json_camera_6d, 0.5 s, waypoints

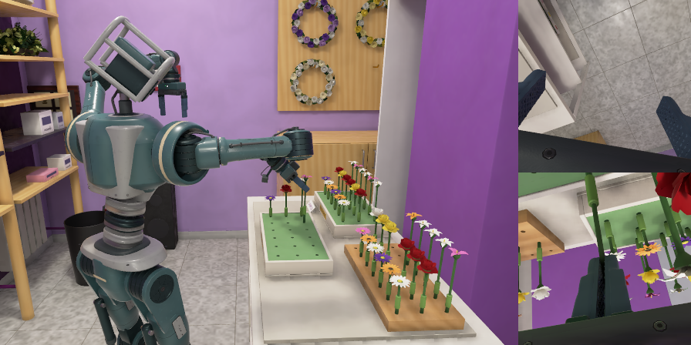R 174 59 1436, 72 67 21, -4 -26 97, 3. L -339 -235 1518, 0 96 27, -83 -14 54, 110. Base. Camera 639, 0 -96 -26
{"right": {"position": [0.174, 0.059, 1.436], "rotation": [-0.696, 0.700, 0.162, -0.036, -0.259, 0.965], "gripper": 0.003}, "left": {"position": [-0.339, -0.235, 1.518], "rotation": [-0.560, 0.222, -0.798, -0.828, -0.145, 0.541], "gripper": 0.110}, "base": [0.000, 0.000, 0.000]}

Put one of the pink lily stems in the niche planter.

{"right": {"position": [0.175, 0.096, 1.446], "rotation": [-0.698, 0.698, 0.160, -0.038, -0.258, 0.965], "gripper": 0.000}, "left": {"position": [-0.339, -0.234, 1.518], "rotation": [-0.560, 0.221, -0.798, -0.828, -0.145, 0.541], "gripper": 0.110}, "base": [0.000, 0.000, 0.000]}
